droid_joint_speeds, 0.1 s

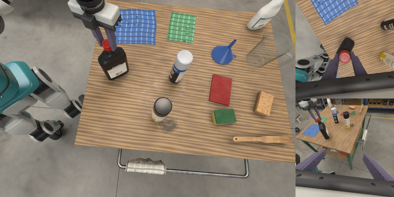R joints 79 37 -31 127 -78 90 36, 344 -31 1220, 21 72 -66, 85 -47 -24, 128. L joints 47 115 -32 113 -68 99 126, 269 504 1091, 0 0 -100, 89 46 1, 39. Torso joints 377. Camera 616 382 1566, -20 20 -96, 65 76 3

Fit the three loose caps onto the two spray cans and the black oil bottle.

[0.00, 0.00, 0.00, 0.00, 0.00, 0.00, 0.00, 0.00, 0.02, 0.02, -0.13, 0.06, -0.03, -0.11, -0.01, 0.76, 0.000]
